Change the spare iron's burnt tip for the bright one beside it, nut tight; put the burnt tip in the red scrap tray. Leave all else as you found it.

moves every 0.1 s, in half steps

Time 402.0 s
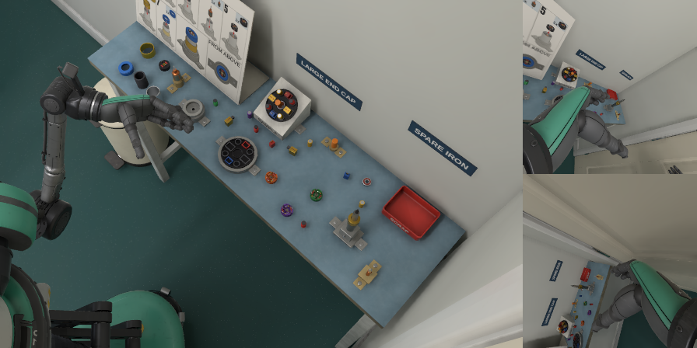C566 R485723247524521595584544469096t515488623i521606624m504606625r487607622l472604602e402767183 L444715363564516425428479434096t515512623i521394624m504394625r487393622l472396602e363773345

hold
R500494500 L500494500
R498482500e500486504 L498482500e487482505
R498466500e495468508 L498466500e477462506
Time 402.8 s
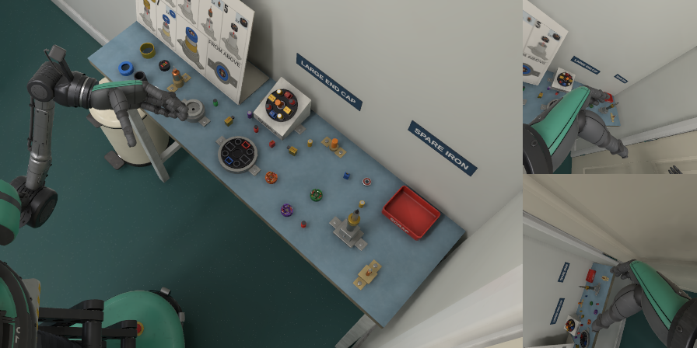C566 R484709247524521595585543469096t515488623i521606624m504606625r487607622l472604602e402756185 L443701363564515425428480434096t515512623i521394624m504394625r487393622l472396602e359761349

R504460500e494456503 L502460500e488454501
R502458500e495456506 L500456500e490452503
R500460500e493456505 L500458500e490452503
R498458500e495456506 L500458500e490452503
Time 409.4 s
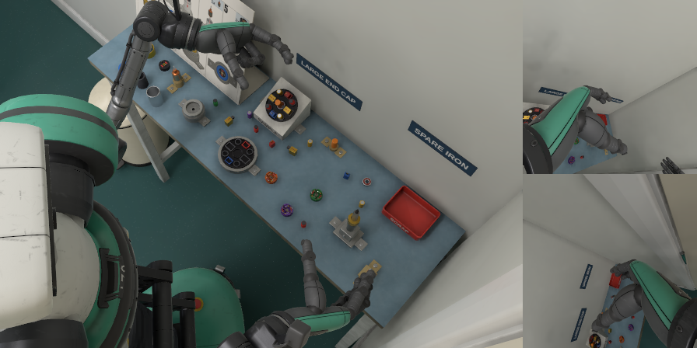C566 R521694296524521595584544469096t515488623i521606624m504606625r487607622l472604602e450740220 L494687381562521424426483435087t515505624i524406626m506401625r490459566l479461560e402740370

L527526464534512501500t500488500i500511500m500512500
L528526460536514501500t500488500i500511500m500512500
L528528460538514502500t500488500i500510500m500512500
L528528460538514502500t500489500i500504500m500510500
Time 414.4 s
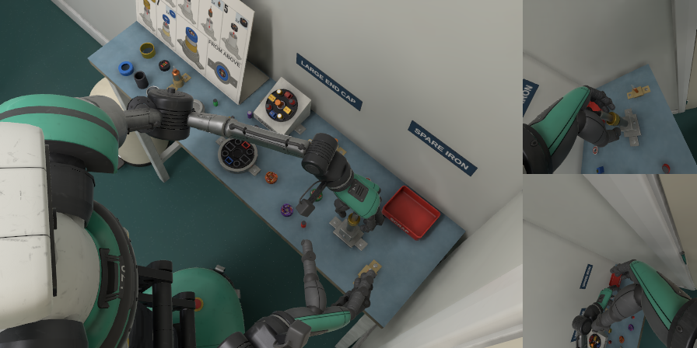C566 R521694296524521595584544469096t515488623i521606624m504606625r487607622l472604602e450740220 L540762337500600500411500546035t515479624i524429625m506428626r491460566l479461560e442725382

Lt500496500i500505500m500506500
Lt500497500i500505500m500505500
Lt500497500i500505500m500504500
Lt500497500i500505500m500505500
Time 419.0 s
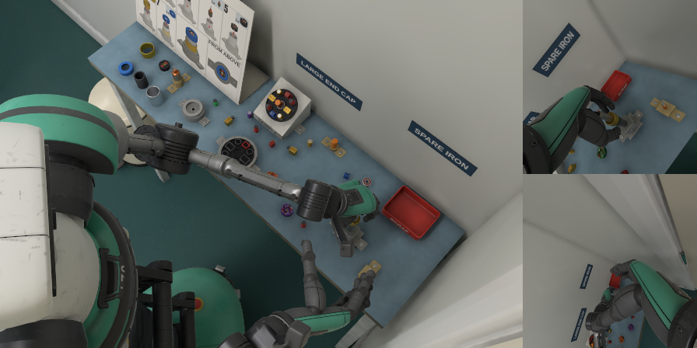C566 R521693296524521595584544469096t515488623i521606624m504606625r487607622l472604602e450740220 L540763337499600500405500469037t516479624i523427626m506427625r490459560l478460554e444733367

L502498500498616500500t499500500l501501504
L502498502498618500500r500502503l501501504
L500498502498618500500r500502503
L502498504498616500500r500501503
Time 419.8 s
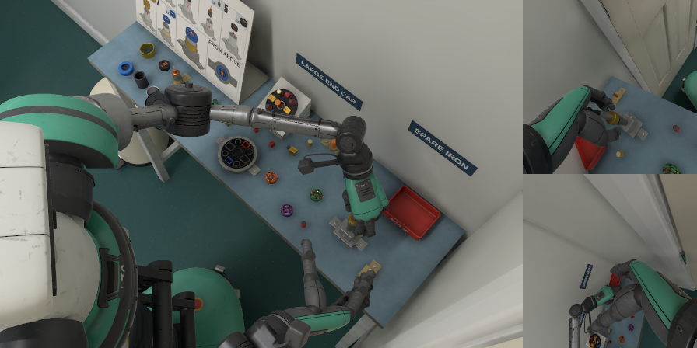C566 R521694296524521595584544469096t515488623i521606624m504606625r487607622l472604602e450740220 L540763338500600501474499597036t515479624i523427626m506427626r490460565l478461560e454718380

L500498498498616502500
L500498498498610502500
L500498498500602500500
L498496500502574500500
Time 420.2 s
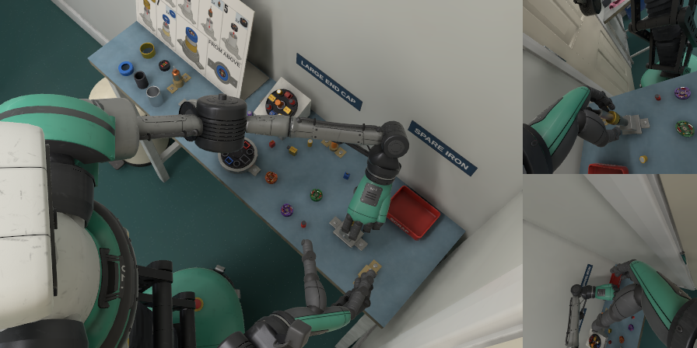C566 R521694296524521595584544469096t515488623i521606624m504606625r487607622l472604602e450740220 L540763337501600499546500589036t515479624i523428626m506427626r490460566l478461560e472705365

L498496502502538500500
hold
hold
Li500502500m500501500
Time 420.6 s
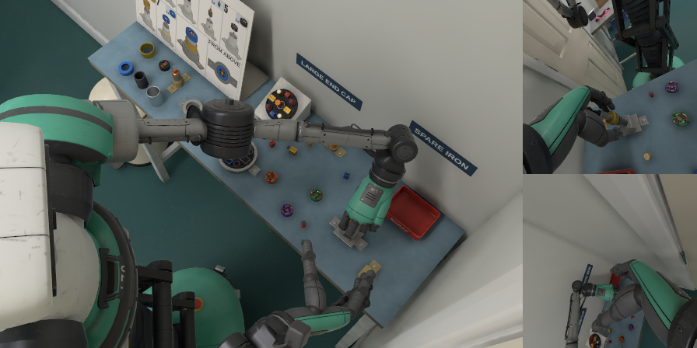C566 R521693296524521595584544469096t515488623i521606624m504606625r487607622l472604602e450740220 L540762338500600500554500584036t515479624i523428626m506427626r490460566l478461560e476701360

L500500498t500496501i500506500m500505500
Li500506500
Lt500496500i500507500m500505500
Lt500494500i500507500m500505500
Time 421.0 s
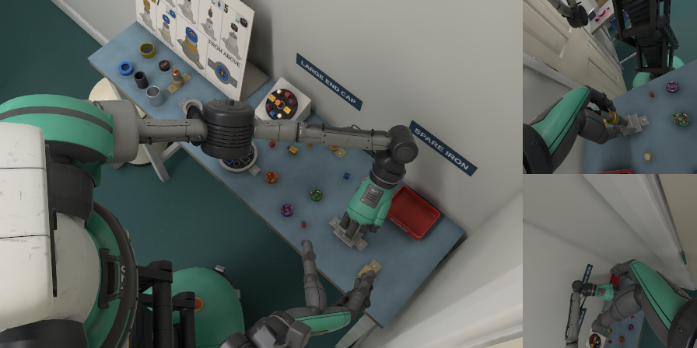C566 R521694296524521595584544469096t515488623i521606624m504606625r487607622l472604602e450740220 L540762338500600500554500584026t515474625i524435626m506433626r490460566l478461560e476701360

Lt500494500i500507500m500505500
Lt500495500i500502499m500505500
Lt500500499m500506500
Lt500496499i499506499m500501499
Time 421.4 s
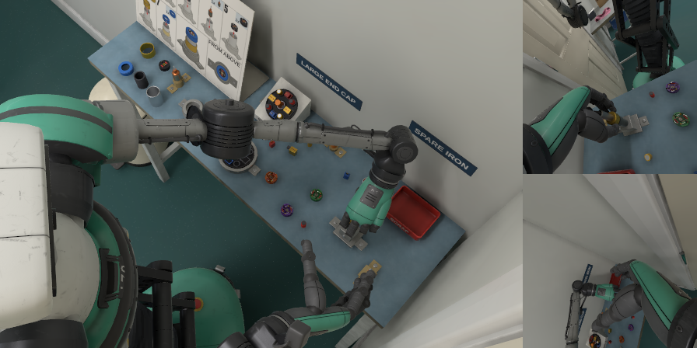C566 R521694296524521595584544469096t515488623i521606624m504606625r487607622l472604602e450740220 L540762337500600500554500584021t515472625i524436626m506437626r490460566l478461560e476701360

L500500502t501491498i499508499m500502498r500500499l501500499
Lt501488497i499509498m500503497r500500497l501500497
L500500502500476500500t501488497i499509497m500505498
L502500502500438500500r500500497l501500497
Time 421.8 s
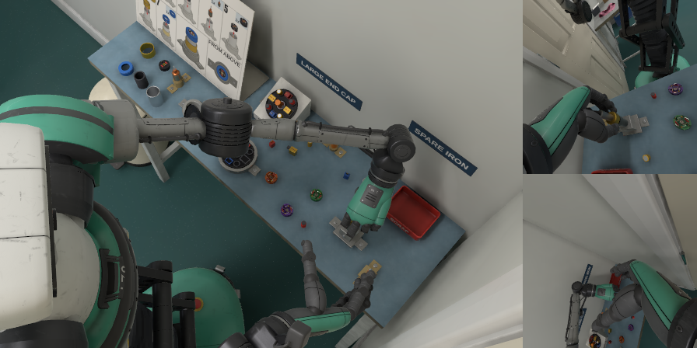C566 R521694295524521595584544469096t515488623i521606624m504606625r487607622l472604602e450740220 L540762338500600500544500590018t514470624i525437626m506437625r490460563l479461557e474703362

L500500502500408500500r500500497l501500497
L500500504498392500500t502488497i498510497
L500500502498384498500m500505498r500500497l500500498
L502500502500380498500r500499497l500500498
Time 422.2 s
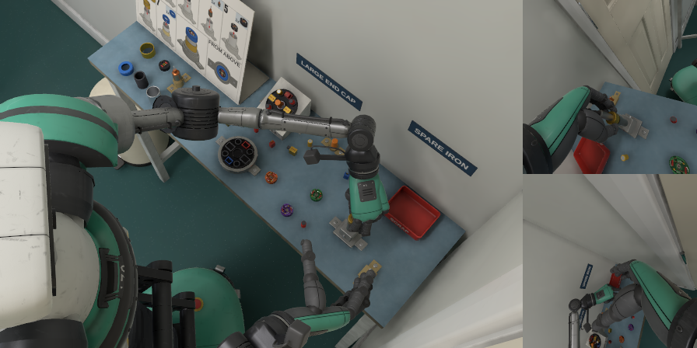C566 R521694296524521595584544469096t515488623i521606624m504606625r487607622l472604602e450740220 L540762338500600501472499596018t514470624i525437626m506437625r490460560l479461554e458716377

L502500502500380498500t503488497l500500498
L500500502498380498500
L500500500498382498500r500499498l500499499
L500500500498382500500
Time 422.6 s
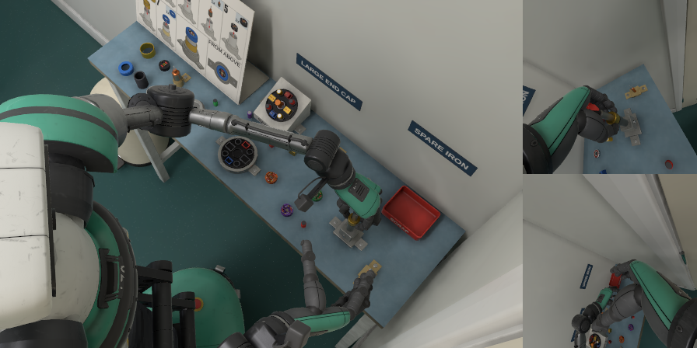C566 R521694296524521595584544469096t515488623i521606624m504606625r487607622l472604602e450740220 L540762337500600500410500544018t515470625i525438626m506438625r490459557l479460552e443723384

L502498500500380500500
L502498500500380500500r499499499l500499499
L500498500500380498500
L500500500502380500500
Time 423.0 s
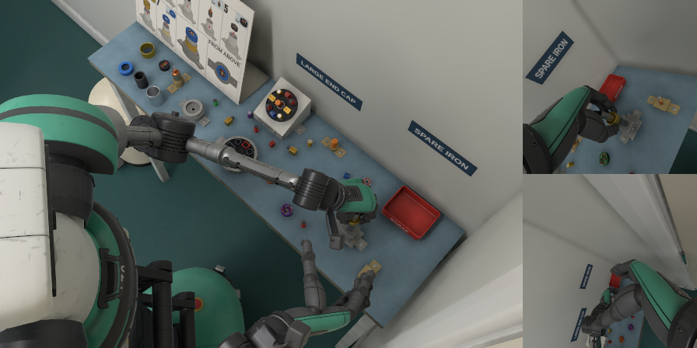C566 R521694296524521595584544469096t515488623i521606624m504606625r487607622l472604602e450740220 L539762337501600499407500464018t515471625i525438626m506438625r490458556l478459551e442731372

L500500500502380500500e549510402
L500500498502380502500
L500498498502394502500
L500498498502436502500t504486496r500499500l500499500
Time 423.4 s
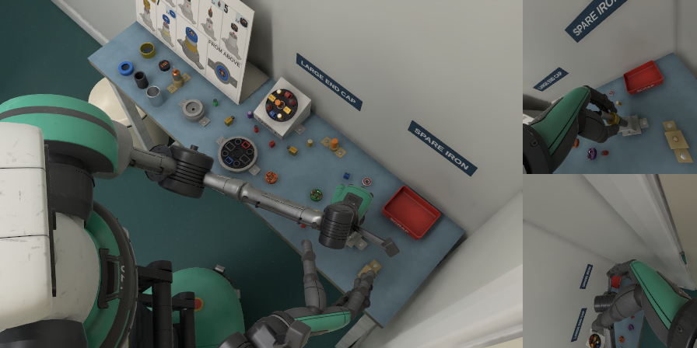C566 R521694296524521595584544469096t515488623i521606624m504606625r487607622l472604602e450740220 L540762337501600499458500409018t514471625i525438626m506438625r490458556l478459551e452732353

hold
hold
Lt504488497i498507498m500504499
L500500500500504500500t502494499i499503499m500502500
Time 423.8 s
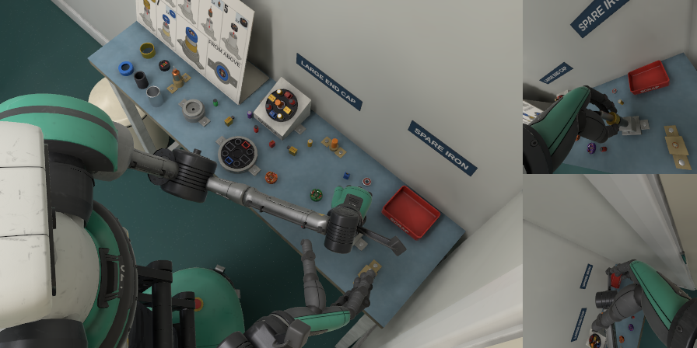C566 R521693296524521595584544469096t515488623i521606624m504606625r487607622l472604602e450740220 L540762337500600500461500408018t514471625i524438626m506438625r490457556l478458551e454731350

L500500500500508500500t499500500i500500499m500499500
L500500500500518500500t499501500i500499500
L500500500500554500500t500502500i500499500m500498500
L500500500500590500500t500502500i500498500m500497500e458508582
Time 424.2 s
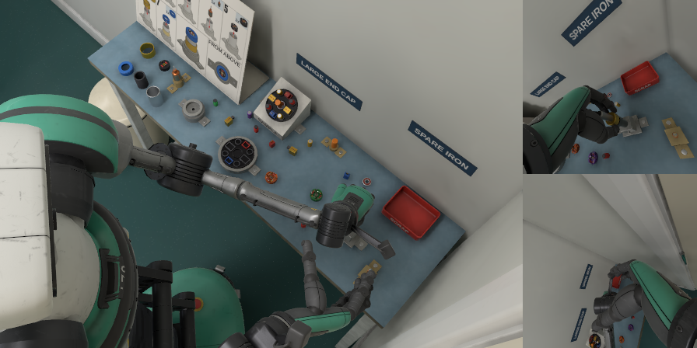C566 R521694296524521595584544469096t515488623i521606624m504606625r487607622l472604602e450740220 L540762337500600500439500421023t514474625i525436626m506436625r490457556l478458551e451732354

L500500502500612500500t500504500i500497500m500496500
L500500502500616500500t500505500i500492500m500493500r500502503l501502503
L500500500500618500500t501503500i499494500m500495500r500503504l500501503
L500498500500618500500r500502506l501502505
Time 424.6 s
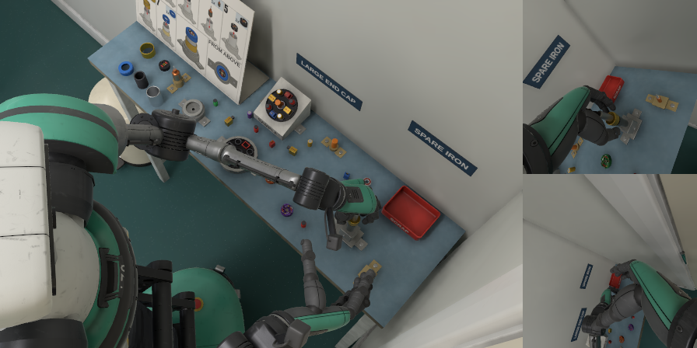C566 R521694296524521595584544469096t515488623i521606624m504606625r487607622l472604602e450740220 L540763337500600501402500479033t514478625i524430626m506430625r490459559l478460554e443731373

L500498500498616500500l500501503
L502498502498616500500
L502498502498616500500r500500502l500500502
L502498502498616500500r500500502l501500502
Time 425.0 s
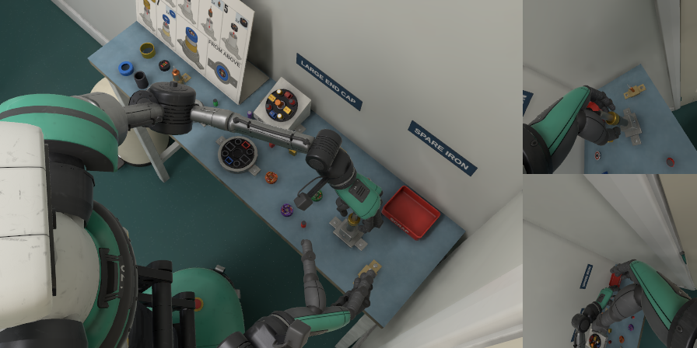C566 R521694296524521595584544469096t515488623i521606624m504606625r487607622l472604602e450740220 L539763337500600501417499556033t515478625i524429626m506429625r490460563l478461557e444722384

L502500500498616502500r500500502
L502498498498618502500r500500502l501500502
L500498496498618502500r500500502
L500498496498616500500
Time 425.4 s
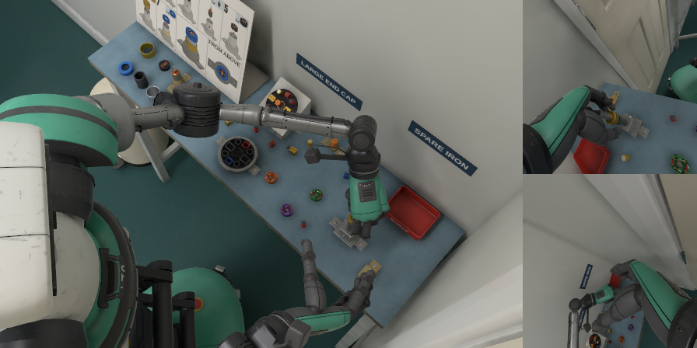C566 R521694296524521595584544469096t515488623i521606624m504606625r487607622l472604602e450740220 L540763338500600500494500600033t515478625i524429626m506429625r490460566l479461560e458714378

L500498496498610500500
L500498498500604500500
L498496498502574502500
L498496500502536502500
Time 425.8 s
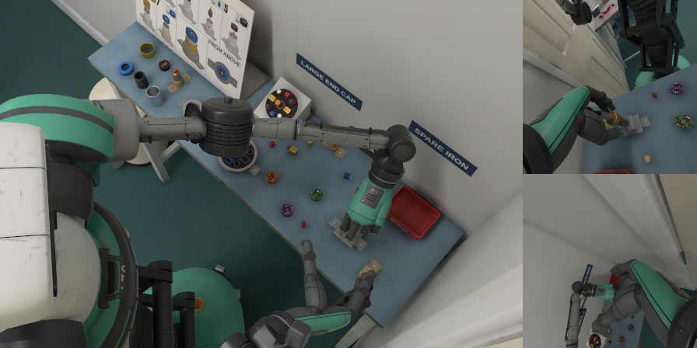C566 R521694296524521595584544469096t515488623i521606624m504606625r487607622l472604602e450740220 L540762337500600499552500585033t515478625i524429626m506429625r490460566l479461560e475702362

hold
hold
hold
hold
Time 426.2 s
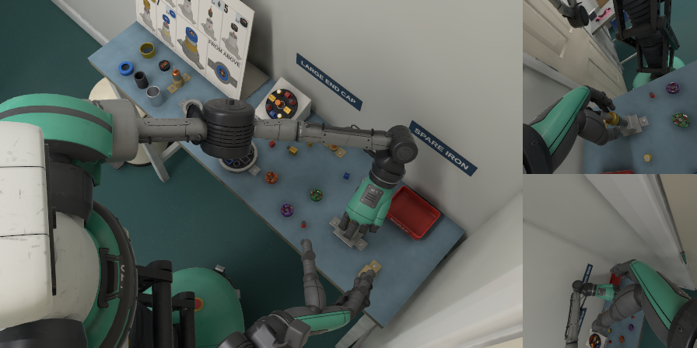C566 R521694296524521595584544469096t515488623i521606624m504606625r487607622l472604602e450740220 L540762338500600500554500584033t515478625i524429626m506429625r490460566l479461560e476701360

Lt500494499i500506499m500504500
Lt500493499i500507499m500505500
Lt500494500i500506500
Lt500496500i500504500m500505500
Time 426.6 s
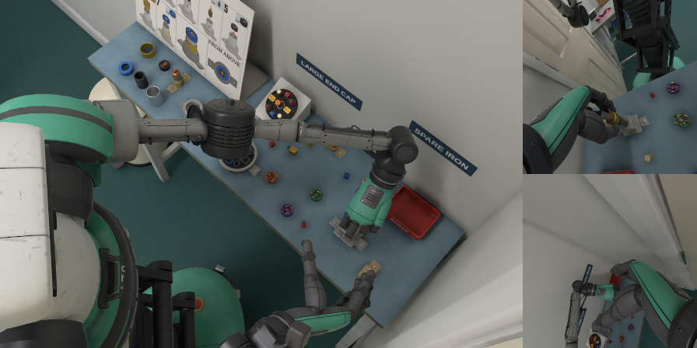C566 R521694296524521595584544469096t515488623i521606624m504606625r487607622l472604602e450740220 L540762337500600500553500584023t515473625i524435625m506434625r490460566l479461560e476701360

Lt500502500i500504500m500505500
Li500501500m500505500
Lm500502500
Lt501494499i499502499m500501499r500500499l500500499
Lt501489498i499505498m500502498r500500497l500500497
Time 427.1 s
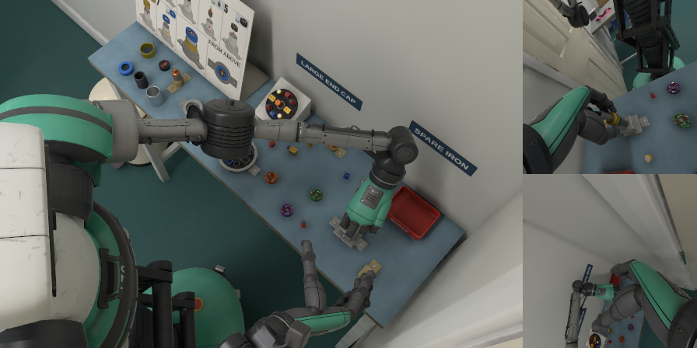C566 R521694296524521595584544469096t515488623i521606624m504606625r487607622l472604602e450740220 L540762337500600500554500584022t515474624i524437626m506438625r490460566l479461560e476701360

Lt501491499i499504499m500502499
L500500500500488500500t501492498m500503499r500500497
L500500500500452500500t501492498i499505499r500500497l501499498
L500500500500418498500l501499498
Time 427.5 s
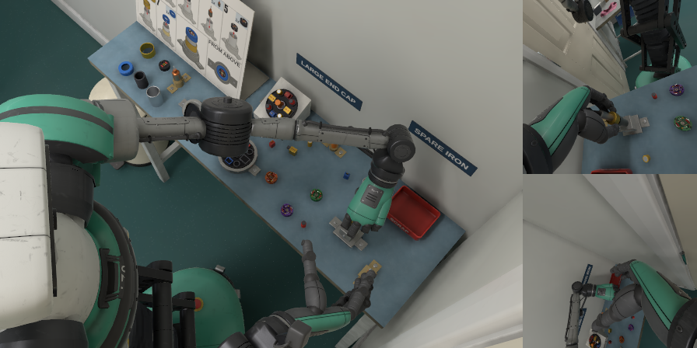C566 R521694296524521595584544469096t515488623i521606624m504606625r487607622l472604602e450740220 L540763337500600500542500591019t515472624i524437625m506438625r490460562l479460556e473704364

L500498502500394498500t501491498m500503499r500500497l501499498
L500498502498386498500t501490498i499506499r500500497l500500498
L500498502498382500500t501489497i499507498m500504498l500500498
L500498500498380500500r500499497l500500498
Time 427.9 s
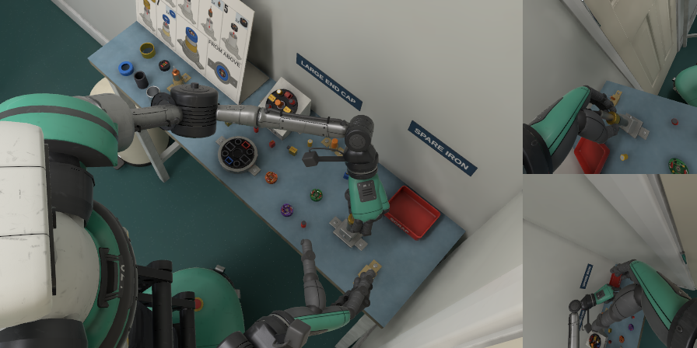C566 R521694296524521595584544469096t515488623i521606624m504606625r487607622l472604602e450740220 L540762337500600501468499595019t514471624i524437626m506438625r490460559l479460554e455717380

L500498500498382498500l500499498
L500498500498386498500l500499498
L500498500498386500500
L500498498500382500500r500499499l500499499
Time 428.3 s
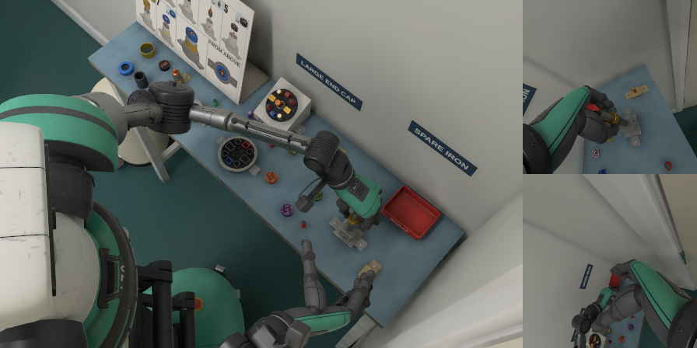C566 R521694296524521595584544469096t515488623i521606624m504606625r487607622l472604602e450740220 L540763337500600500409500542018t514471624i524437625m506438625r490459557l478459551e443723384

L500498498500380500500
L500498498500380500500
L500498498500380500500t503489498i499506498r499498499
L500498498502380500500e547518406
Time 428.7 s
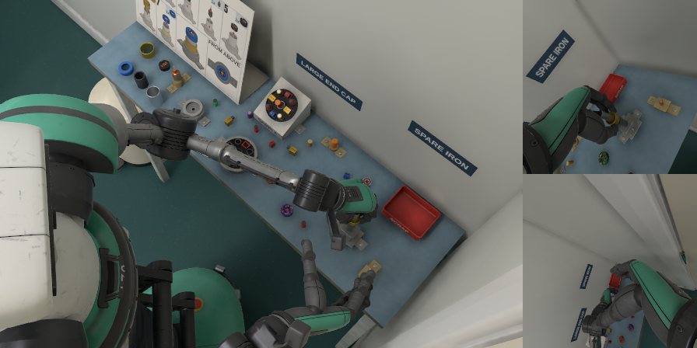C566 R521694296524521595584544469096t515488623i521606624m504606625r487607622l472604602e450740220 L540762337500600499404500472019t513471624i524438625m506438625r490458556l478458551e444731371

L500498498502380502500
L500498498502384502500
L498496498502418502500
L498498498504462502500t505488497m500504499
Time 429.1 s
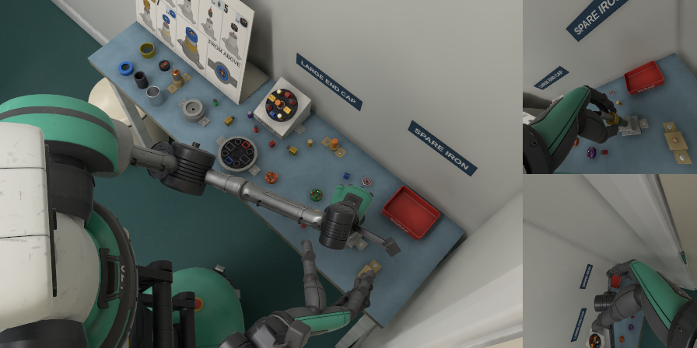C566 R521694296524521595584544469096t515488623i521606624m504606625r487607622l472604602e450740221 L540762337501600499458500409018t513471624i524438625m506438625r490457555l478458551e454731353

hold
hold
L500498500500502500500t503491498i499505499m500504499
L500498498500504500500t501496499i500502499m500501499
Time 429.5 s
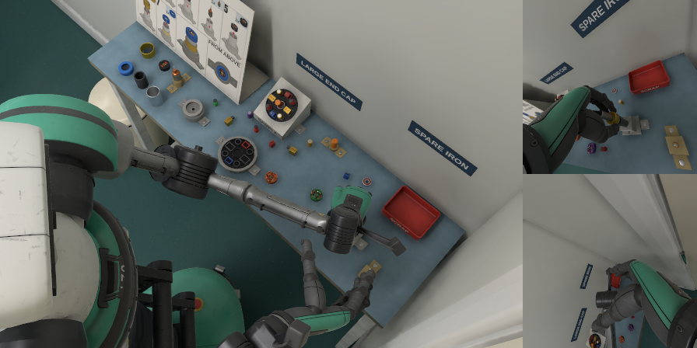C566 R521693296524521595584544469096t515488623i521606624m504606625r487607622l472604602e450740220 L539762337500600500461500408019t515471624i524437625m506438625r490457555l478458551e455731352

L500498498500508500500t499500500i500500499m500499500
L500498500500518502500t499501500i500499500m500499500
L502498500500554500500t499502500i500499500m500498500
L502500500500590500500t500502500i500498500m500498500e458506582
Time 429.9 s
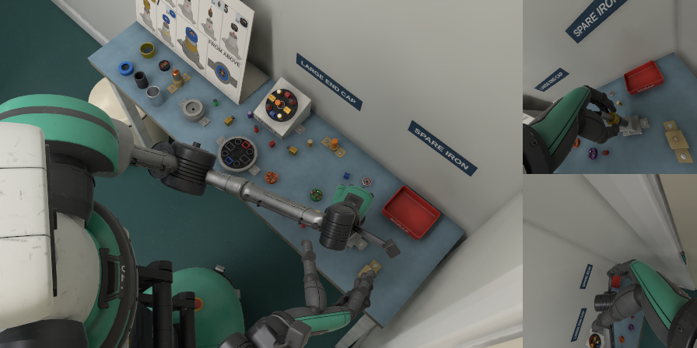C566 R521694296524521595584544469096t515488623i521606624m504606625r487607622l472604602e450740220 L540762337500600500446500416023t514473625i524436625m506436625r490457555l478458551e452731356

L500500502500610500500t500504500i500496500m500495500
L498500502500616500500t501505500i500494500m500494500r500501502l500500503
L498500500500618500500t501503500r500502506l500501504
L500500500498618500500r500502504l501503506
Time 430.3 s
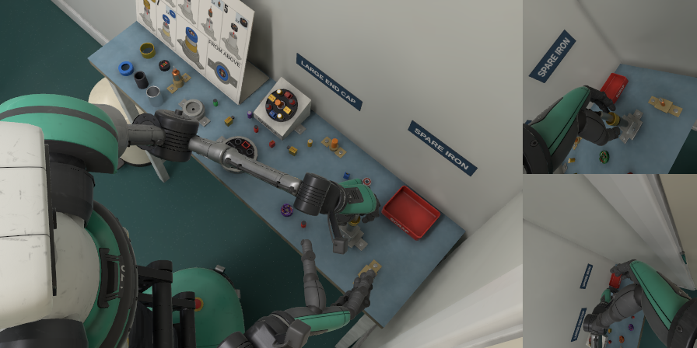C566 R521694296524521595584544469096t515488623i521606624m504606625r487607622l472604602e450740220 L539762337500600501402500479033t514478625i524430625m506430625r490458558l478458553e443730375

L502498502498616500500r500502506l501501503
L502498502498616500500r500501505
L500500502498616502500l500500502
L502500502498616502500
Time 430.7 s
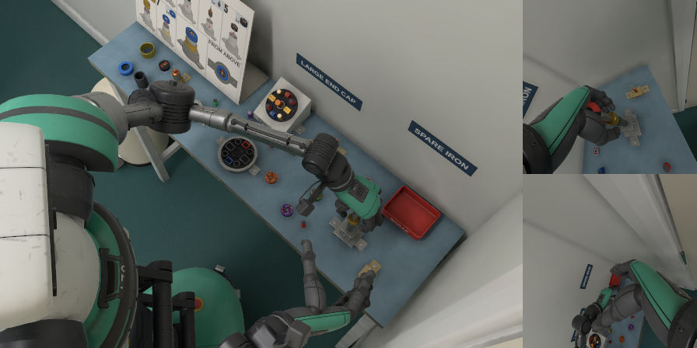C566 R521694296524521595584544469096t515488623i521606624m504606625r487607622l472604602e450740220 L539762337499600501417499556033t515478625i524429625m506429625r490460564l478459557e445721386

L502500500498616500500r500500502
L502498498498618500500l501500501
L500498498498618502500
L500498498498616502500
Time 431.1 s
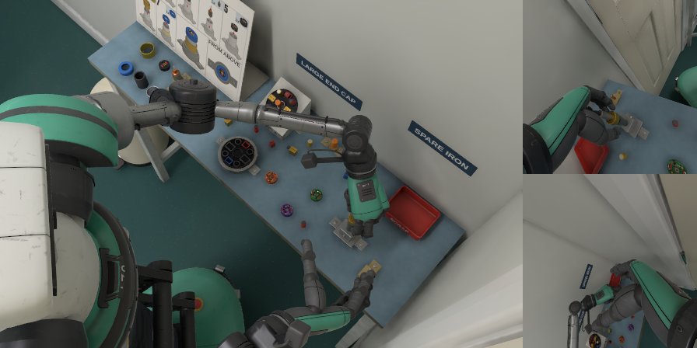C566 R521694296524521595584544469096t515488623i521606624m504606625r487607622l472604602e450740220 L540762338500600501484499599033t515478625i524429625m506429625r490460566l479460559e459714379

L498498498500610500500l500501501
L498498498500604500500
L498498498500574502500
L498496498502536502500
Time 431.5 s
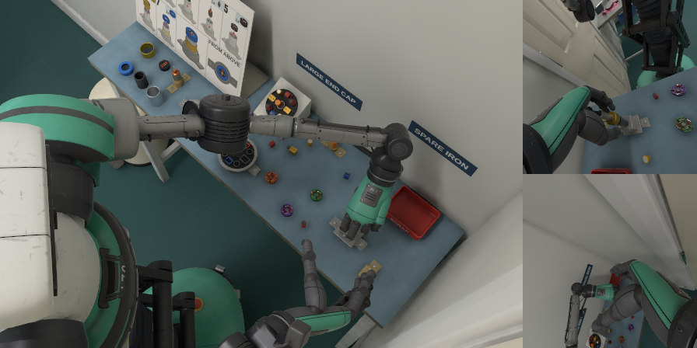C566 R521694296524521595584544469096t515488623i521606624m504606625r487607622l472604602e450740221 L540762337500600499550501586033t515478625i524429625m506429625r490460566l478461559e475702362

hold
hold
L500500502500500500500
hold
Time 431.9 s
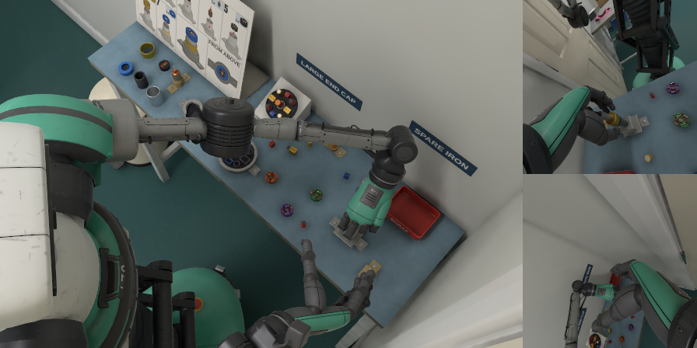C566 R521693296524521595584544469096t515488623i521606624m504606625r487607622l472604602e450740220 L540762337500600500554500584033t515478625i524429625m506429625r490460566l478461559e476701360

Lt500495500i499503500m500504500
Lt500494500i499504500m500505500
Lt500494500i500504500m500505500
Lt500495500i500504500m500505500
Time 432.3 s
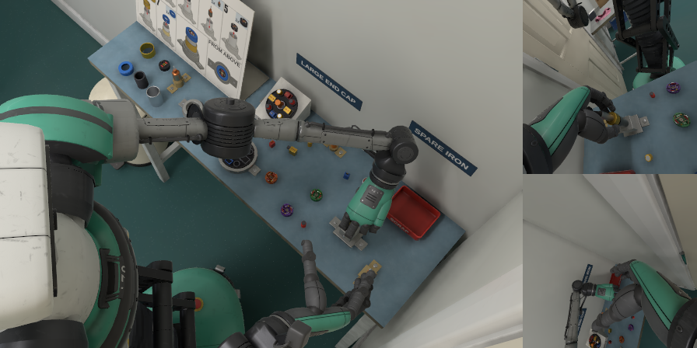C566 R521694296524521595584544469096t515488623i521606624m504606625r487607622l472604602e450740220 L540762337500600500554500584025t515473625i523433625m506434625r490460566l478461559e476701360

Lt500500499i500504500m500505500
Li500504500m500505500
Li500505500m500501500
Lt501495499i500500499m500501499r500500499
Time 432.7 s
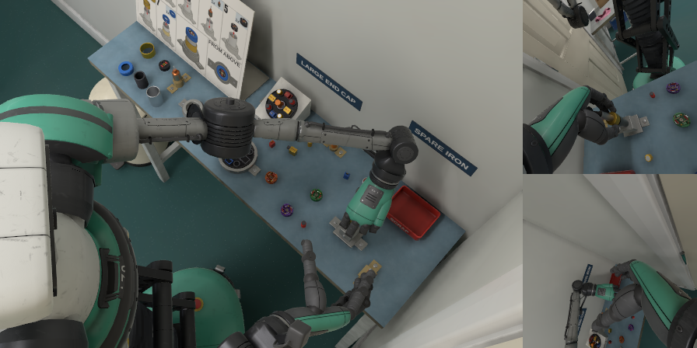C566 R521694296524521595584544469096t515488623i521606624m504606625r487607622l472604602e450740220 L540762337500600500554500584022t515474624i524437626m506437626r490460566l478461559e476701360

Lt501490498i499501499m500502498r500500497l501500498
Lt501492499m500502499
L500500500500488500500r500500497l501500497
L500500500500452500500i500503500m500503499r500500497
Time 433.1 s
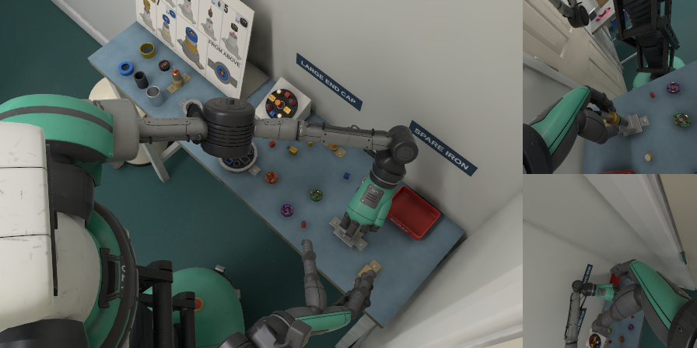C566 R521694296524521595584544469096t515488623i521606624m504606625r487607622l472604602e450740220 L540762337500600500552500586020t515472624i523436625m506437625r490460564l479461557e475701361

L498500502500416500500t501492499m500504499r500500497l501500498
L498500504500394500500t501491498i500504499r500500497l501499498
L498500502500384498500t502490498r500500497l501499498e403556587
L498500500498380498500t503490497i499505498m500505498l500500498
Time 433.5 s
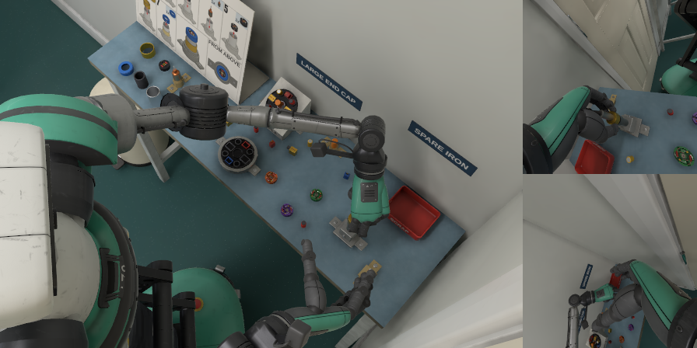C566 R521694296524521595584544469096t515488623i521606624m504606625r487607622l472604602e450740220 L540762338500600501488499599019t514471624i524436625m506438625r490460560l479460554e460713378

L498500500498380498500t503490497r500499497l500500498
L498500500498384498500l500500498
L498498498498386498500l500499498
L498498498498384498500
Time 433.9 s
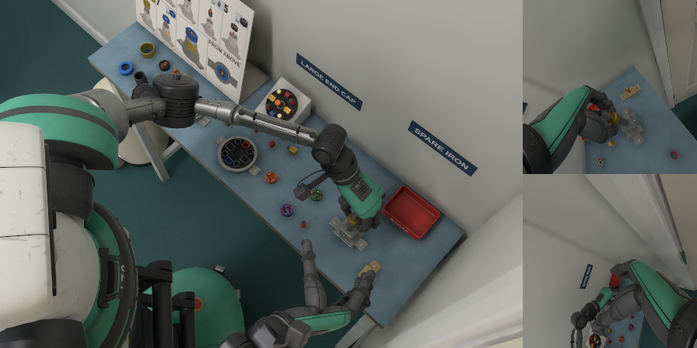C566 R521694296524521595584544469096t515488623i521606624m504606625r487607622l472604602e450740220 L540762338500600501420499559019t514470624i524436625m507438625r490459557l479460552e445719387

L500498498498382498500r500499499l500499499
L500498496500380498500
L500498496500380500500
L500498496500380500500t504490498r499499499l500499500
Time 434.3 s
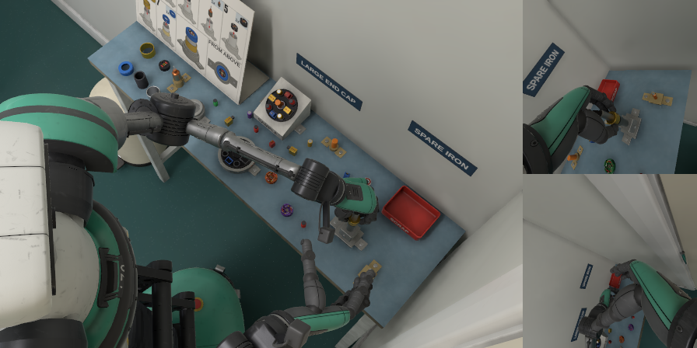C566 R521693296524521595584544469096t515488623i521606624m504606625r487607622l472604602e450740220 L539762338500600499402499482019t514471624i524436625m507438625r490459557l478459551e444727378

L500498498502380500500
L500498498502380500500
L502498496502382500500
L500498496502416500500e545490426
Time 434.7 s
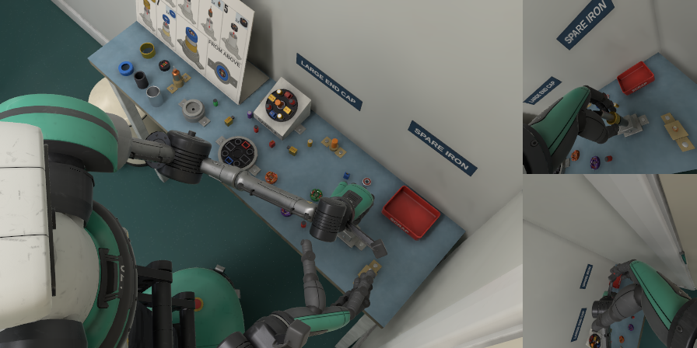C566 R521693296524521595584544469096t515488623i521606624m504606625r487607622l472604602e450740220 L539762338500600499447499415019t514471624i524437625m507438625r489458556l478458551e452731358

hold
L502498498502492500500
hold
Lt503491498i499504499m499504498r500499500
